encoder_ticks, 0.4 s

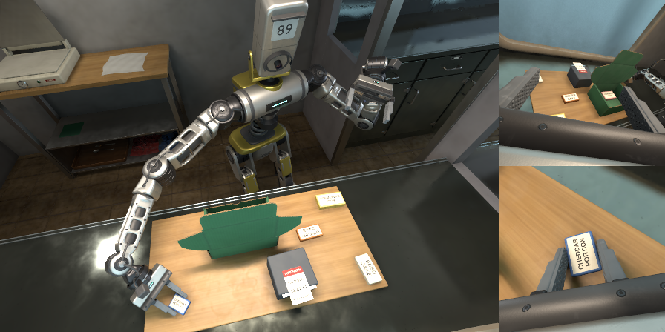R joints 59 73 -64 35 -44 69 -84, 485 -616 939, 64 38 -67, 52 -86 0, 40. L joints 51 32 2 135 -102 87 27, 391 124 1261, 60 -77 -20, -75 -63 21, 110. Torso joints 420. Base. Camera 715 -468 1731, -56 29 -78, 51 86 -4
2717,2875,1322,2451,1552,2835,1096,40,2632,2408,2068,3587,889,3032,2351,110,420,0,0,2048

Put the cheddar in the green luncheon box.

2724,2897,1323,2479,1546,2837,1113,38,2631,2408,2069,3588,890,3033,2351,110,420,0,0,2048
